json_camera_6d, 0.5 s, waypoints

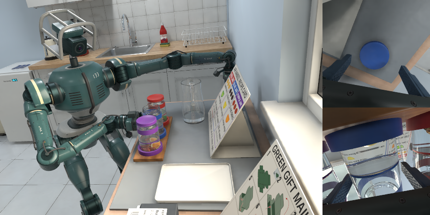R -37 54 1226, 99 -9 -10, 5 -40 91, 104. L 384 -78 1466, 12 91 39, -12 -38 92, 104. Base. Camera 637, -12 -91 -39
{"right": {"position": [-0.037, 0.054, 1.226], "rotation": [0.121, 0.912, 0.392, 0.053, -0.401, 0.915], "gripper": 0.104}, "left": {"position": [0.384, -0.078, 1.466], "rotation": [-0.985, 0.160, -0.065, -0.122, -0.380, 0.917], "gripper": 0.104}, "base": [0.000, 0.000, 0.000]}

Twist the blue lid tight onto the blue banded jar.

{"right": {"position": [-0.037, 0.054, 1.226], "rotation": [0.122, 0.912, 0.391, 0.039, -0.398, 0.916], "gripper": 0.104}, "left": {"position": [0.390, -0.056, 1.474], "rotation": [-0.984, 0.164, -0.063, -0.122, -0.378, 0.918], "gripper": 0.104}, "base": [0.000, 0.000, 0.000]}
